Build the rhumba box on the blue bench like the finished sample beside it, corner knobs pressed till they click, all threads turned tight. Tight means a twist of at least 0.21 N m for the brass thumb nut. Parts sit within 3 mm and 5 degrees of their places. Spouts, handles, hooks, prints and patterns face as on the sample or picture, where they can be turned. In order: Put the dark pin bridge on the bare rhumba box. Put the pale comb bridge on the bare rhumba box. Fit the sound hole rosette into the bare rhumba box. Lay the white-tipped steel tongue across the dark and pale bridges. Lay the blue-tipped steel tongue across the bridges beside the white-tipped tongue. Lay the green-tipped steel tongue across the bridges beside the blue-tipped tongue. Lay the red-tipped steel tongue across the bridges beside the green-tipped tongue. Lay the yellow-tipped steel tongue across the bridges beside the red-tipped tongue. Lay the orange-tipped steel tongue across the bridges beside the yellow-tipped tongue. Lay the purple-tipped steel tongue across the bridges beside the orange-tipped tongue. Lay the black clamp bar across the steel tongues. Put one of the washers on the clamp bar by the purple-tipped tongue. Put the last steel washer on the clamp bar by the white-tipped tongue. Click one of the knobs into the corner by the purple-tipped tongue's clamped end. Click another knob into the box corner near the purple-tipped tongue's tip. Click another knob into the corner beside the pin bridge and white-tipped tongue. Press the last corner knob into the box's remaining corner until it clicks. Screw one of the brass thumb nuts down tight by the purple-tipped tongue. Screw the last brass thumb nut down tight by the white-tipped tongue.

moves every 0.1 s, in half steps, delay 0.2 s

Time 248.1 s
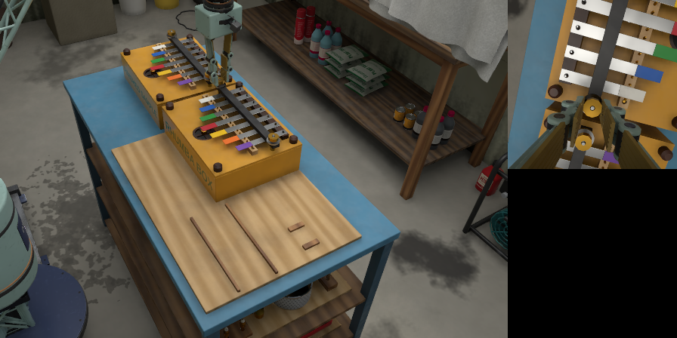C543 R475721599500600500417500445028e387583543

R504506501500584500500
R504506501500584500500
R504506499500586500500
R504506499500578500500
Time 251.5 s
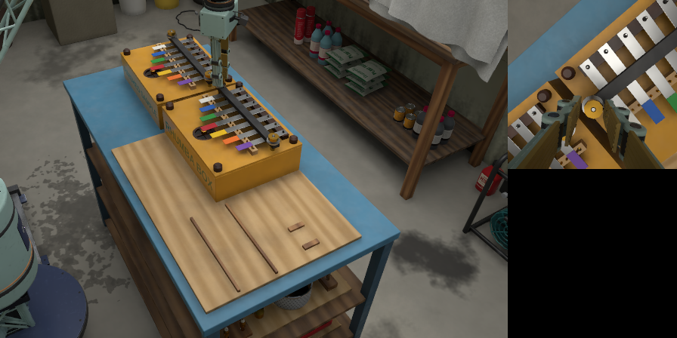C543 R476720599500600500478500402039e387583543

R500500500500418500500
R500500500500416500500
R500500500500416500500
R500500500500416500500
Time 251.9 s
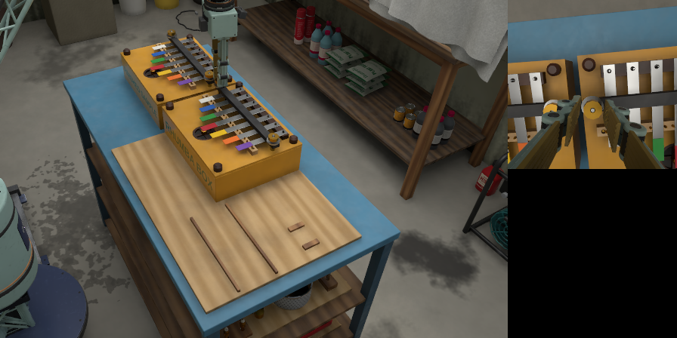C543 R476721599500600500537500407039e387583543

R500500500500416500500
R500500500500418500500
R500500500500418500500
R500500500500416500500
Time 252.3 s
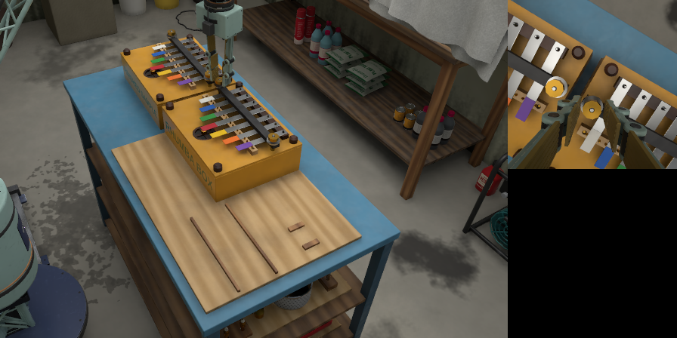C543 R476721600500600500583500445039e387583543

R500500500500416500500
R500500500500416500500
R500500500500416500500
R500500500500418500500
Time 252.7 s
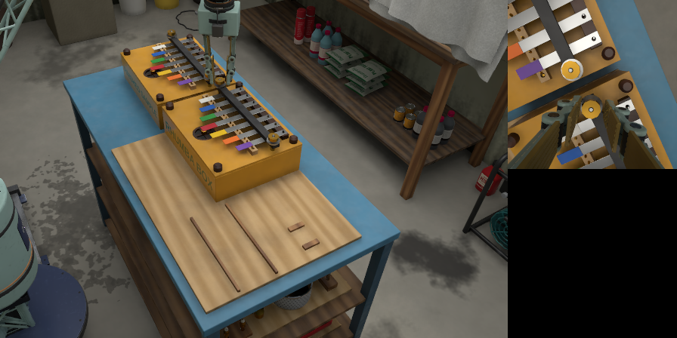C543 R476721600500600500600500501039e387583543

R500500500500418500500
R500500500500416500500
R500500500500416500500
R500500500500416500500
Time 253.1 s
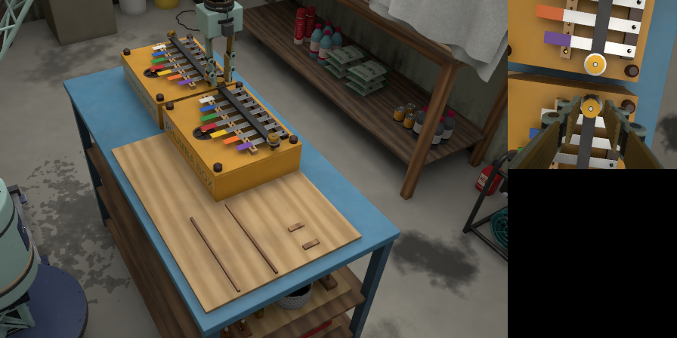C543 R476721599500600500582500557039e387583543

R500500500500416500500
R500500500500416500500
R500500500500418500500
R500500500500418500500
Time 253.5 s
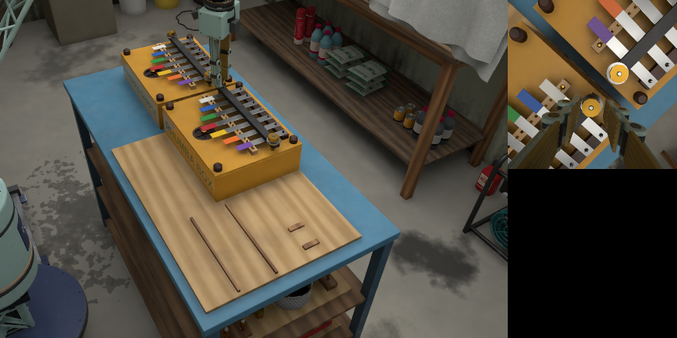C543 R476721599500600500535500594039e387583543

R500500500500428500500
R500500500500444500500
R500500500500468500500
R500500500500486500500
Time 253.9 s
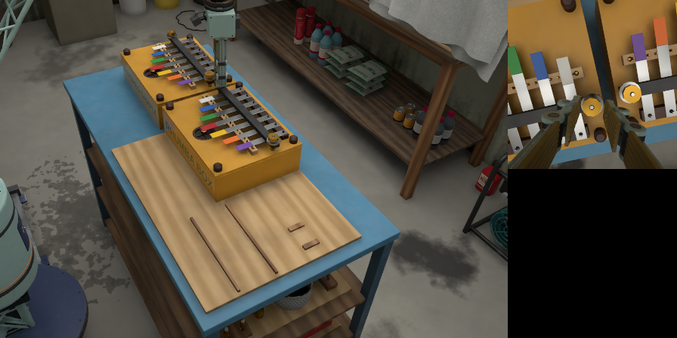C543 R476721599500600500484500599039e387583543

hold
R500500500500500500483
hold
hold
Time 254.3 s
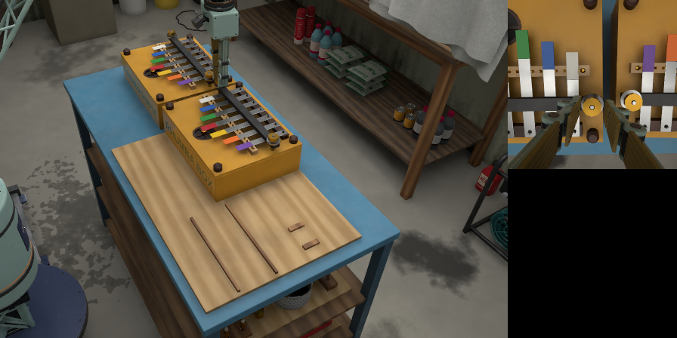C543 R476721600500600500463500593039e387583543

hold
hold
hold
R500500500500502500492
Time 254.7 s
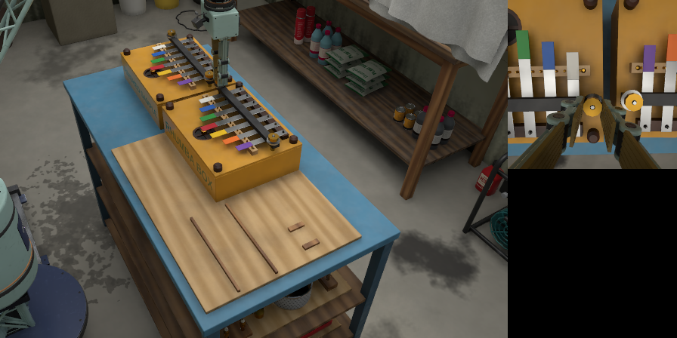C543 R476721599500600500464500593029e387583543

R500500500500510500500
R498500501500526500500
R499502502500546500500
R499502502500568500500
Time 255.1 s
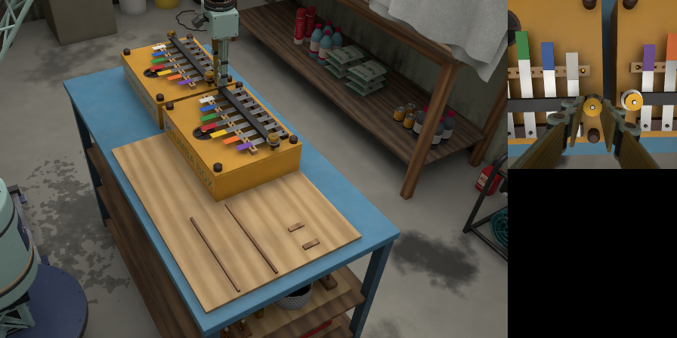C543 R476721599500600500466500594029e387583543

R499502502500580500500
R499502502500584500500
R499502502500584500500
R499502502500584500500
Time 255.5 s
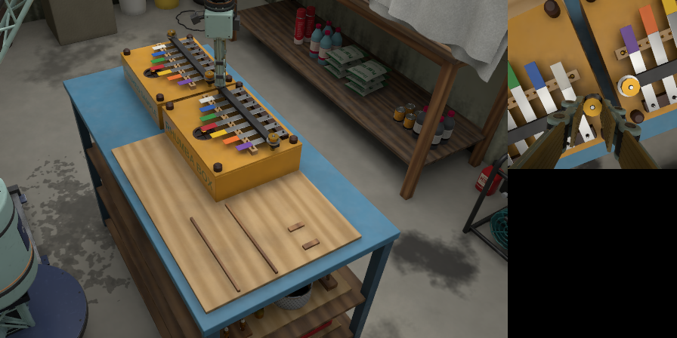C543 R476721599500600500509500600029e387583543

R499502504500586500500
R499502504500586500500
R500500506500584500500
R500500506500584500500
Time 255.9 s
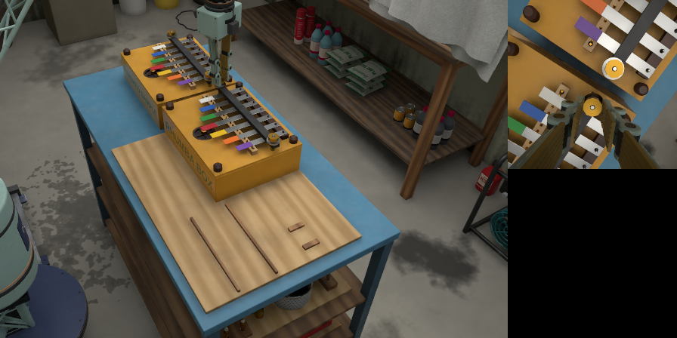C543 R476721599500600500563500577029e387583543

R500500506500584500500
R502500506500584500500
R502500508502586499500
R502500508502586499500
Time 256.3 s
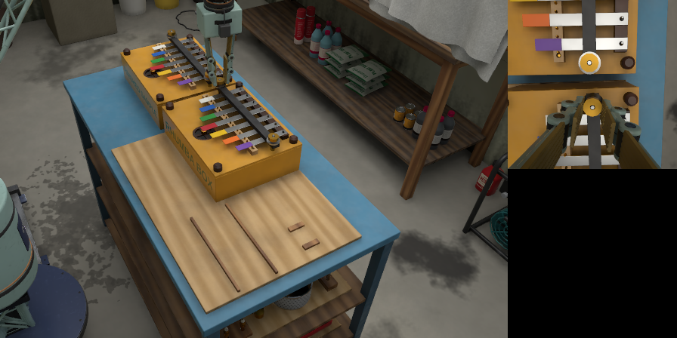C543 R476721599500600499596500528029e387583543

R502500508502584499500
R504500507502584499500
R504500507502584499500
R504500507501584498500
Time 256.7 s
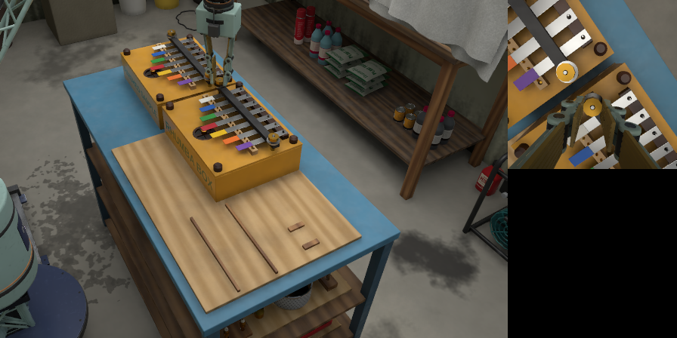C543 R475721599500600499597500476029e387583543

R504500507501584498500
R504500505501586498500
R506500505501586498500
R506500505501584498500
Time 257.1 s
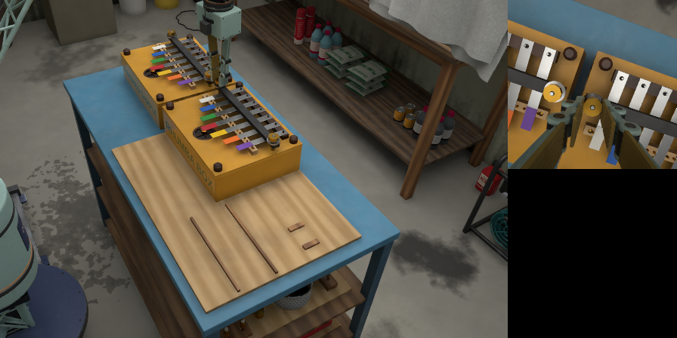C543 R475721599500600499567500425029e387583543

R506500505499584498500
R505500503499584498500
R505500503499584498500
R505500503499584498500
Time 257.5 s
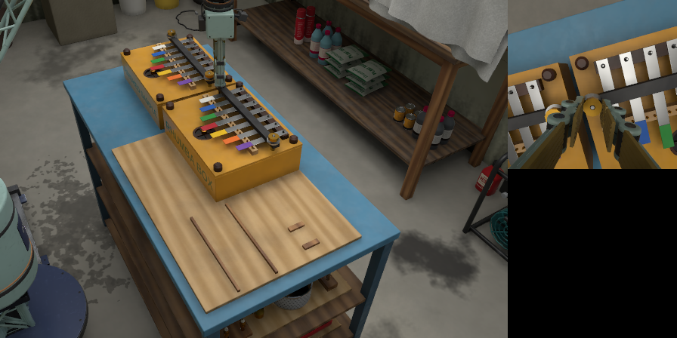C543 R475721599499600500505500400029e387583543

R504500501499586498500
R504500501499586498500
R504500501499584498500
R504500499499584498500
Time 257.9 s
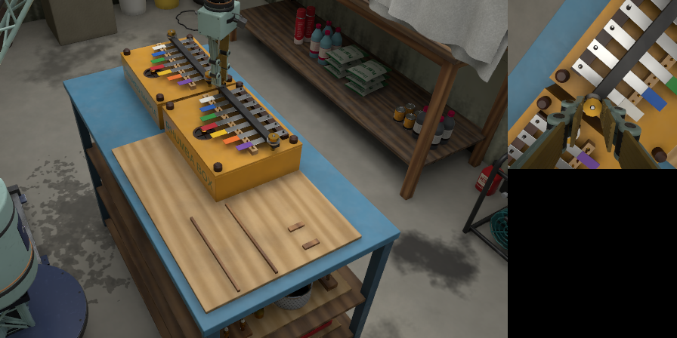C543 R475721600499600500447500415029e387583543

R504500499498584499500
R504500499498584499500
R504500499498584499500
R503500497500586500500
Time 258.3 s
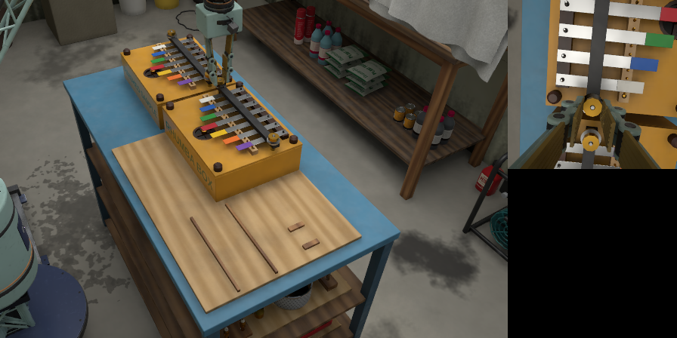C543 R476721600500600500408500460029e387583543

R501500498500586500500
R501500498500582500500
R501500498500568500500
R501500498500550500500
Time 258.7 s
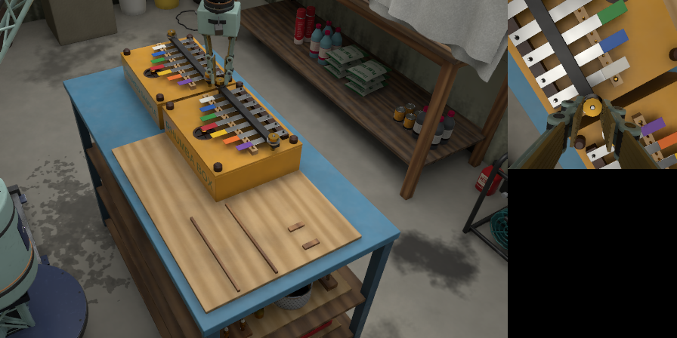C543 R476721600500600500402500519029e387583543

R499500498500528500500
hold
hold
R499500498498500501510
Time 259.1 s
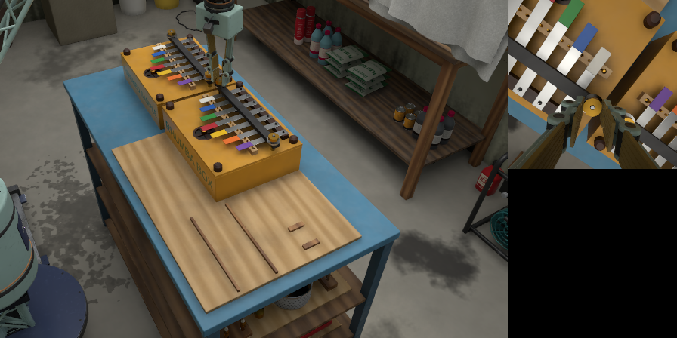C543 R476721600500600500416500554028e387583543

hold
hold
hold
R500500500500498500500
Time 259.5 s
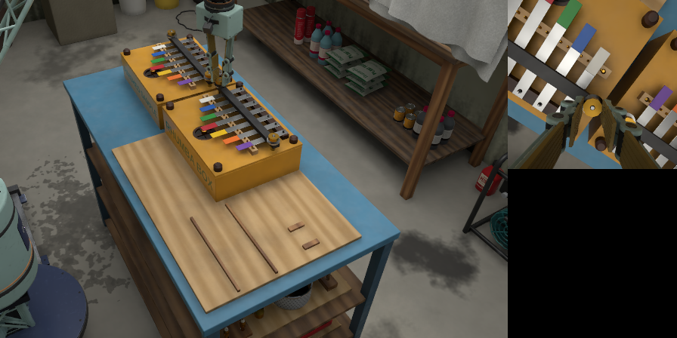C543 R476721600500600500416500554031e387583543

R501500502500486500500
R501500502500468500500
R502500501500446500500
R502500499500428500500
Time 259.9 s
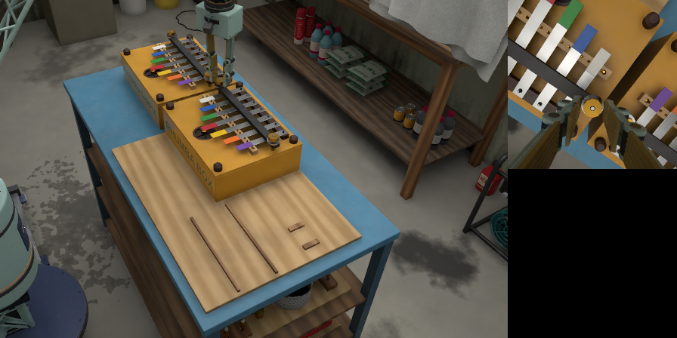C543 R476721600500600500414500551039e387583543

R500500500502418499500
R500500500500416500500
R500498500500416500500
R501500502500416500500
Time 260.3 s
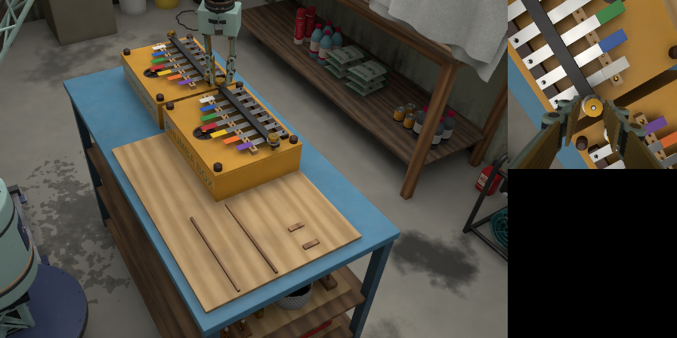C543 R476721600500600500400500507039e387583543

R500500500500418500500
R500500500500418500500
R500500500500416500500
R499500498500416500500
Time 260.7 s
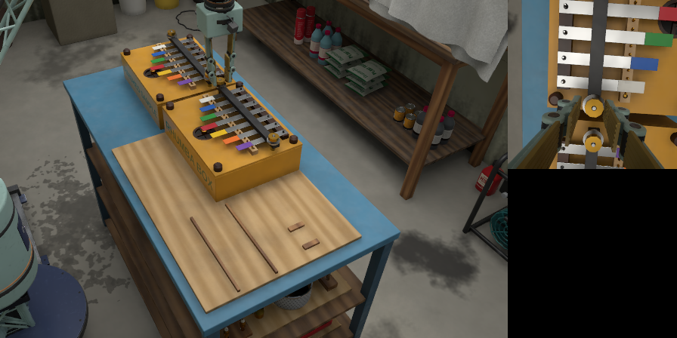C543 R476721600500600500414500449039e387583543

R500500500500416500500
R500500500500416500500
R500500500500418500500
R500500500500418500500
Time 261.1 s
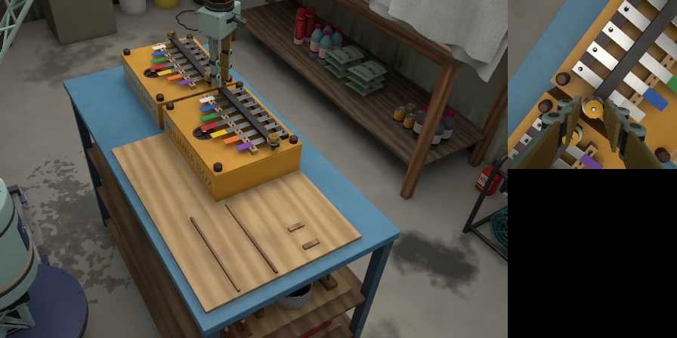C543 R476721600500600500451500413039e387583543

R500500500500416500500
R498500501498416501500
R500500500498416501500
R500500500500416500500
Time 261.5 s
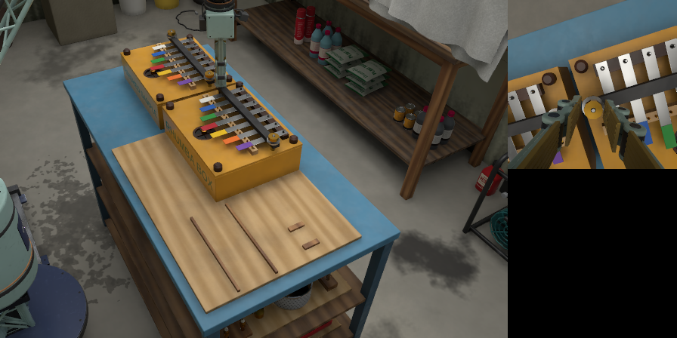C543 R476721600500600500517500401039e387583543

R500500500500416500500
R500500500500418500500
R501500502500418500500
R500500500500416500500
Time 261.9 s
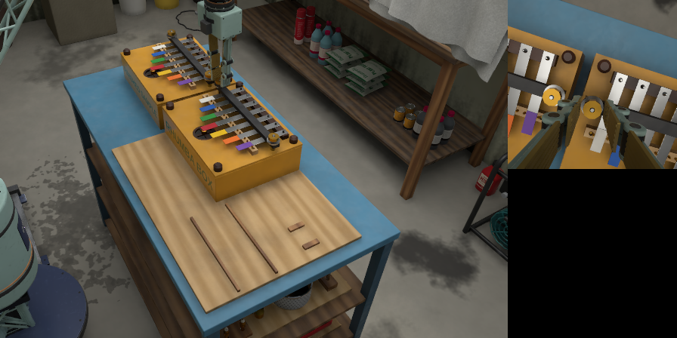C543 R476721600500600500570500428039e387583543

R500500500500416500500
R500500500500416500500
R500500500500418500500
R500500500500418500500
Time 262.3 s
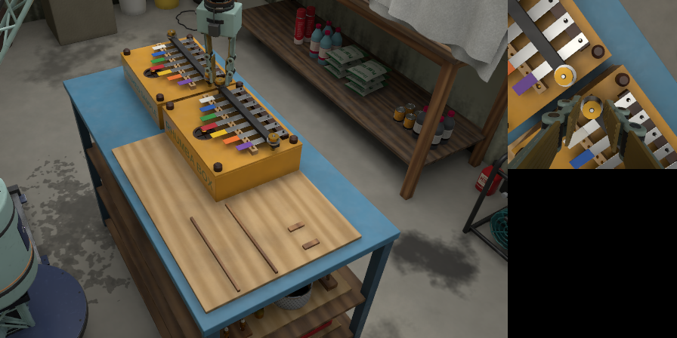C543 R476721600500600500598500480039e387583543

R500500500500416500500
R500500500500416500500
R500500500500418500500
R500500500500418500500
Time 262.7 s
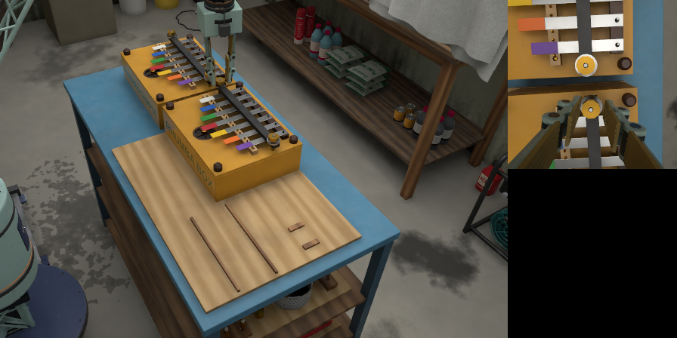C543 R476721600500600500592500539039e387583543

R500500500500416500500
R500500500500416500500
R500500500500416500500
R500500500500416500500
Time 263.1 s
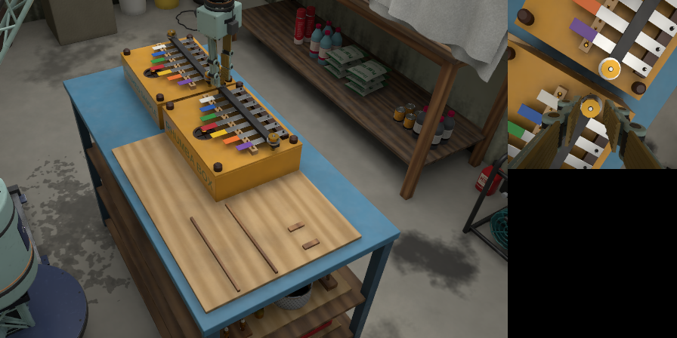C543 R476721600500600500554500584039e387583543

R500500500500416500500
R500500500500422500500
R500500500500438500500
R500500500500458500500
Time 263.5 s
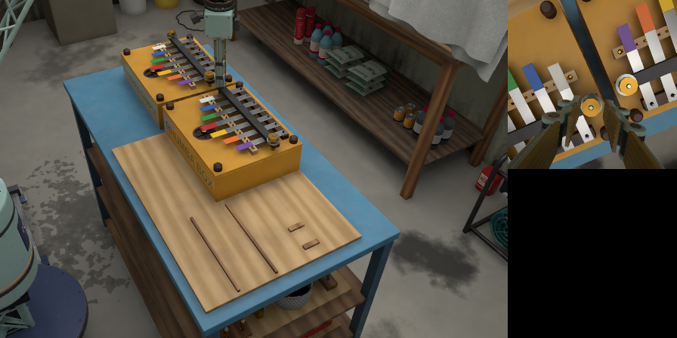C543 R476721600500600500496500600039e387583543

R499500498500480500500
hold
hold
R501500502500500500484
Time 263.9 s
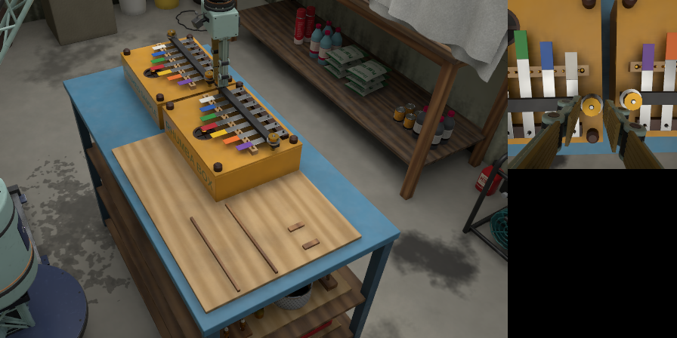C543 R476721600500600500464500593039e387583543

hold
R500500500
hold
hold
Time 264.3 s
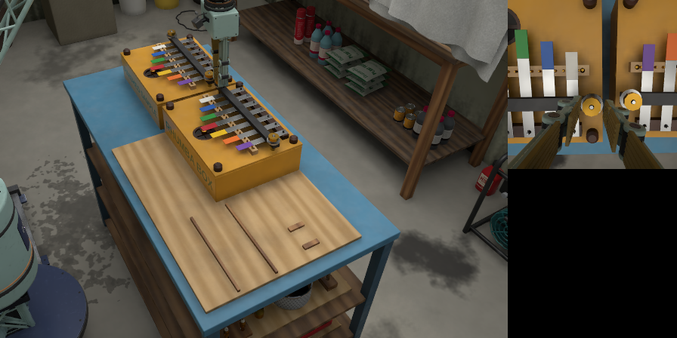C543 R476721600500600500463500593038e387583543

hold
R499500502500506500500
R499500502500520500500
R499502502500538500500
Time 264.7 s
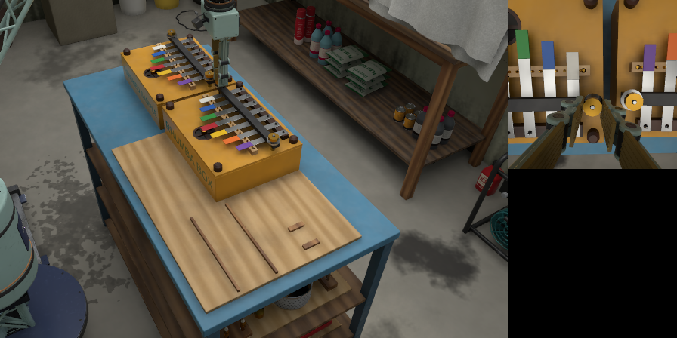C543 R476721600500600500464500593030e387583543

R499502502500560500500
R499502502500576500500
R499502502500584500500
R499502502500586500500
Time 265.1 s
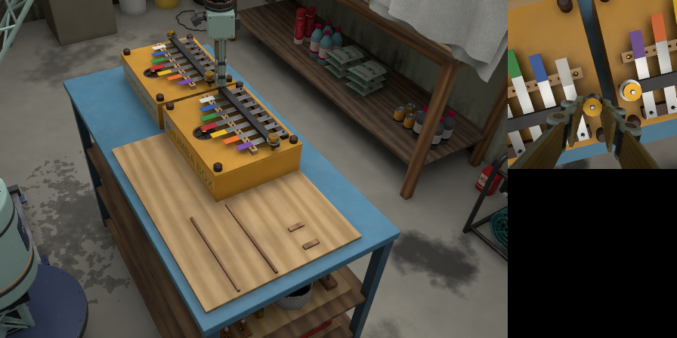C543 R476721599500600500495500600030e387583543

R499502504500586500500
R499500504500584500500
R499500504500584500500
R500500506500586500500
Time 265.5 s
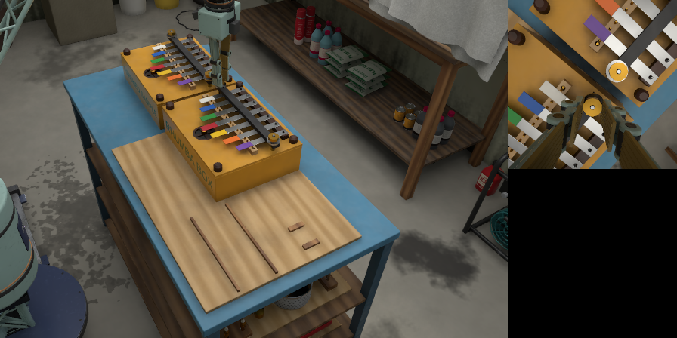C543 R476721599500600500552500585030e387583543

R500500506500586500500
R500500506500584500500
R500500508502584499500
R502500508502586499500
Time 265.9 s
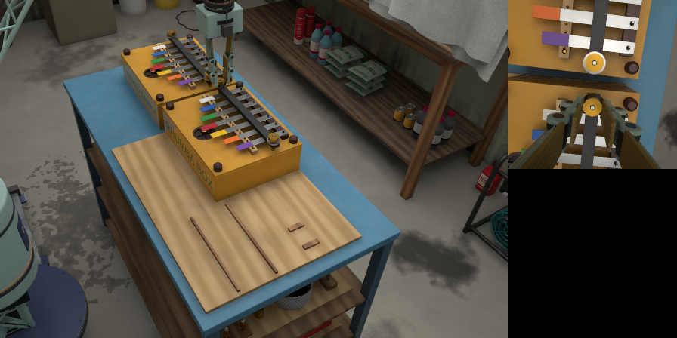C543 R476721599500600499591500541030e387583543

R502500508502586499500
R502500508502584499500
R502500508502584499500
R504500507502586499500
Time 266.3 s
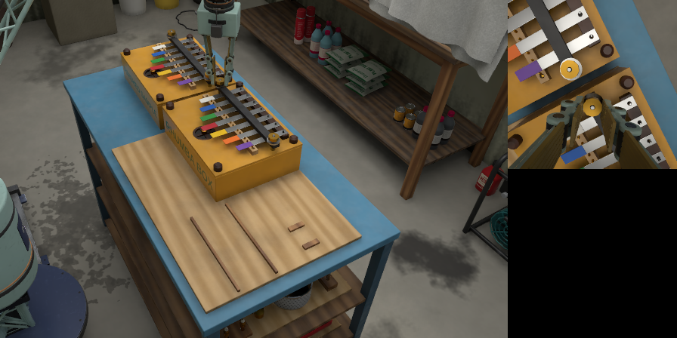C543 R476721599500600499598500482030e387583543

R504500507501586498500
R504500507501584498500
R504500507501584498500
R506500507501586498500
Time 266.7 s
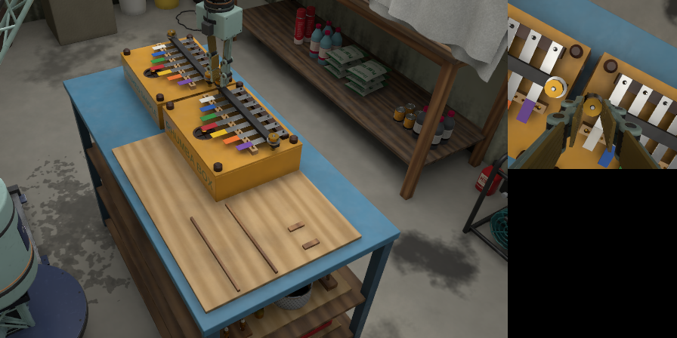C543 R475721599499600499571500429030e387583543

R506500505499586498500
R506500505499586498500
R506500505499584498500
R506500505499584498500
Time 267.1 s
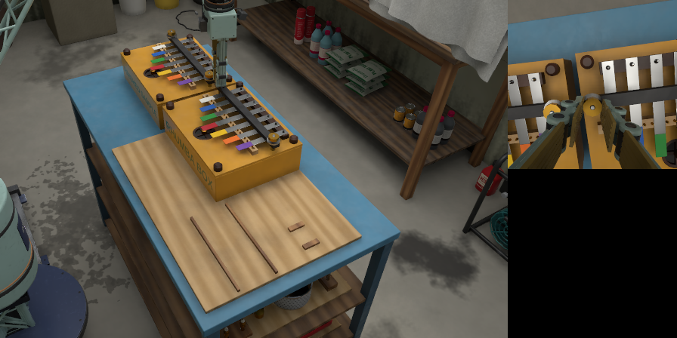C543 R475721599499600500518500402030e387583543

R505500503499584498500
R505500503499586498500
R505500503499586498500
R504500501498586499500
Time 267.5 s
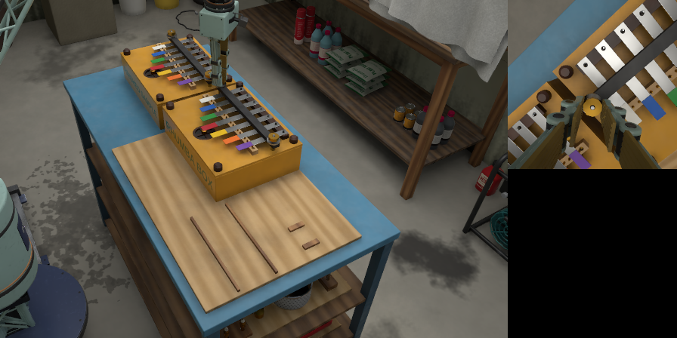C543 R475721600499600500460500408030e387583543

R504500501498584499500
R504500501498584499500
R504500499498584499500
R504500499498586501500
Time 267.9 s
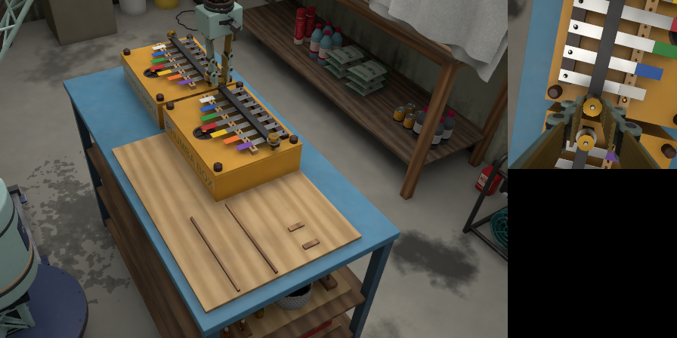C543 R476721600500600501415500448030e387583543

R504500499500586500500
R502500499500586500500
R501500498500584500500
R501500498500574500500
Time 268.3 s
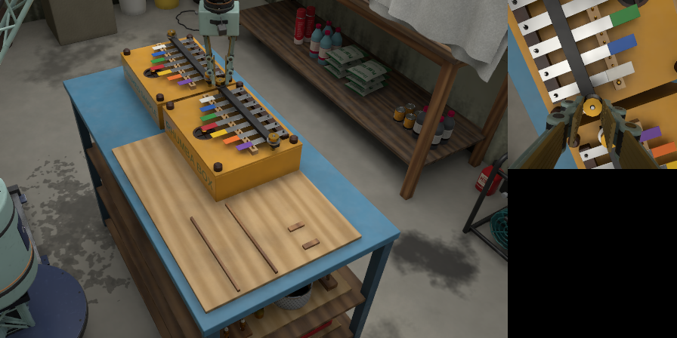C543 R476721600500600500400500505030e387583543

R501500498500558500500
R499500498500536500500
R499500498500518500500
hold
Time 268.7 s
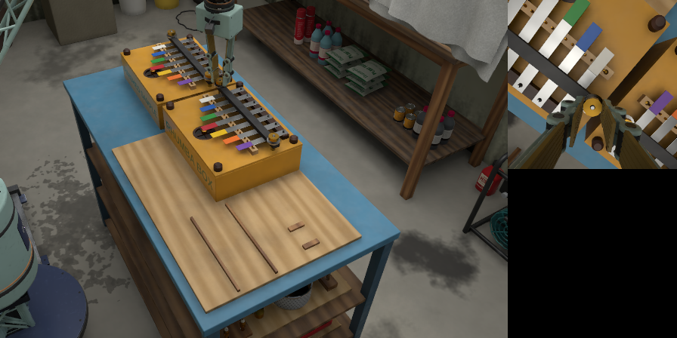C543 R476721600500600500414500551030e387583543

hold
R499500498500498500510
R499500498500498500509
hold
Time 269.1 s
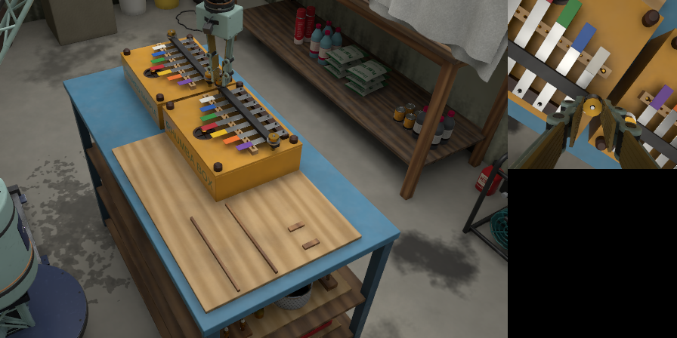C543 R476721600500600500416500555030e387583543

hold
R500500500500498500500
R501500502500486500500
R501500502500468500500
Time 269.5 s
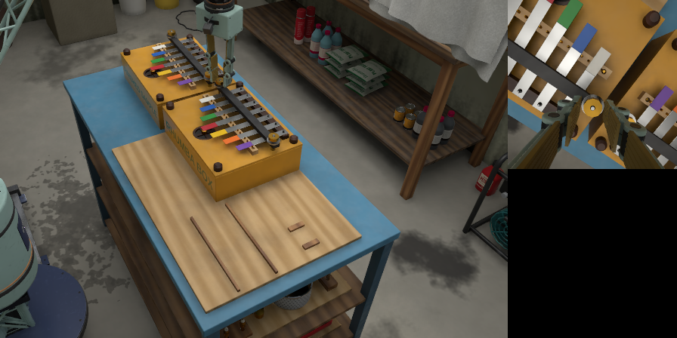C543 R476721600500600500416500554039e387583543

R501500502500444500500
R500500500500426500500
R500500500500418500500
R500500500500416500500
